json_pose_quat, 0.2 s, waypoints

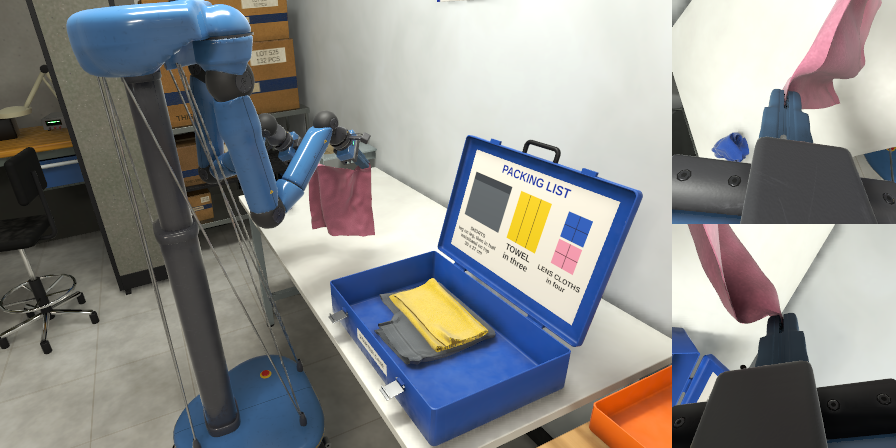R 500 -25 361, 63 23 -75, 45 67 59, 2. L 348 112 350, 62 23 -75, -46 -66 -59, 2. Base. Camera -94 -1368 850, 30 85 -43, 93 -37 -7
{"right": {"position": [0.500, -0.025, 0.361], "rotation": [0.270, 0.333, 0.873, 0.233], "gripper": 0.002}, "left": {"position": [0.348, 0.112, 0.350], "rotation": [0.235, -0.872, 0.336, -0.268], "gripper": 0.002}, "base": [0.000, 0.000, 0.000]}

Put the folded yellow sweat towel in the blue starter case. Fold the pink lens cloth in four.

{"right": {"position": [0.499, -0.026, 0.361], "rotation": [0.270, 0.333, 0.873, 0.234], "gripper": 0.001}, "left": {"position": [0.347, 0.110, 0.350], "gripper": 0.003}}
